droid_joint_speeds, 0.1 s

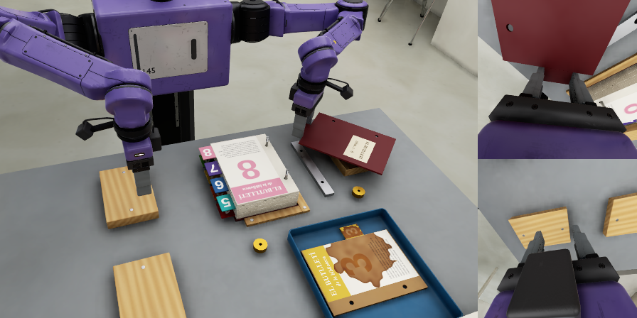R joints 133 36 54 106 -33 -89 -8, 471 -142 107, 0 0 -100, 100 0 0, 58. L joints 100 87 87 137 -46 -116 -49, 350 297 58, 0 -1 -100, 68 -74 0, 49. Torso joints 616. Base. Camera 1090 -183 726, -68 28 -68, 33 94 6

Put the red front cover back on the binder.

[0.01, -0.01, 0.00, 0.00, 0.02, -0.01, 0.01, 0.38, -0.30, -0.64, 0.61, 0.04, 0.39, -0.19, 0.10, 0.58, -0.005, 0.000, 0.000, 0.00]
